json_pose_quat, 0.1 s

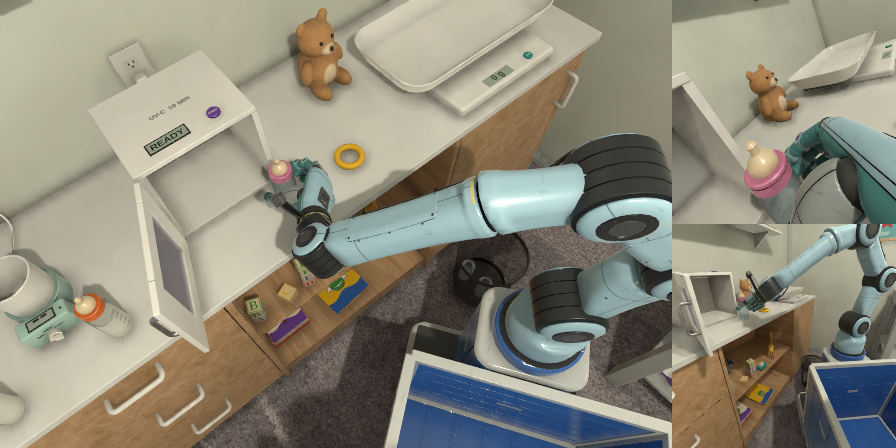R 329 617 935, 27 81 -53, 95 -31 0, 69, tips 18 12 148, 25 99 149, 5 100 149, -15 100 145, -33 102 130. Camera -146 290 1720, 45 21 -87, 29 -95 -7
{"arm": {"position": [0.329, 0.617, 0.935], "rotation": [0.283, -0.708, -0.514, -0.393], "gripper": 0.069, "thumb": [0.018, 0.012, 0.148], "index": [0.025, 0.099, 0.149], "middle": [0.005, 0.100, 0.149], "ring": [-0.015, 0.100, 0.145], "little": [-0.033, 0.102, 0.130]}}

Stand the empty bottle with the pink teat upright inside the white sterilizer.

{"arm": {"gripper": 0.062, "thumb": [0.018, 0.017, 0.148], "index": [0.025, 0.095, 0.149], "middle": [0.005, 0.095, 0.149], "ring": [-0.015, 0.096, 0.145], "little": [-0.033, 0.100, 0.130]}}
